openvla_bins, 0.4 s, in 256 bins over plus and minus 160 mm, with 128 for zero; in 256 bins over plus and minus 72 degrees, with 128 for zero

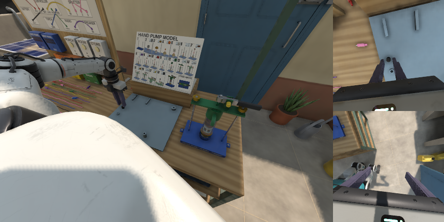R 459 242 19, 0 70 71, 71 50 -49, 128. L -287 -47 750, 0 70 72, 90 31 -30, 30. Base. Head 45 46. Camera 550, 0 -70 -71

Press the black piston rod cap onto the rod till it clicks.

128 128 128 128 128 128 255 128 140 141 127 127 127 61 128 128 128 128 128
